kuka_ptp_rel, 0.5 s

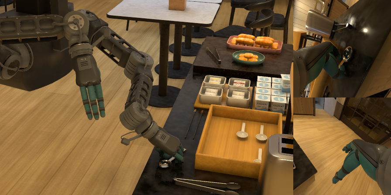R joints -15 121 34 114 87 -84 96, 503 -372 321, 13 11 -99, 61 -79 -1, 96, tips 15 -12 123, 21 106 124, 4 106 125, -13 107 122. L joints 70 -7 -86 62 22 -89 54, 612 -75 -1, 11 47 -87, -99 14 -5, 11, tips 16 -28 106, 18 -65 108, 6 -44 74, -10 -40 66. Torso joints 483. Base. Camera 1144 -1355 903, -40 81 -43, 89 46 2

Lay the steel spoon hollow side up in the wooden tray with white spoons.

R: PTP_REL {A1 0.04, A2 -0.05, A3 -0.03, A4 0.08, A5 -0.01, A6 -0.03, A7 0.02}
L: PTP_REL {A1 -0.04, A2 0.04, A3 -0.01, A4 0.12, A5 -0.01, A6 -0.06, A7 0.04}
L: GRIP(7.5)
L: SET_thumb({thumb_x -0.2, thumb_y 2.6, thumb_z -0.8})
L: SET_index({index_x 0.9, index_y 7.4, index_z 0.1})
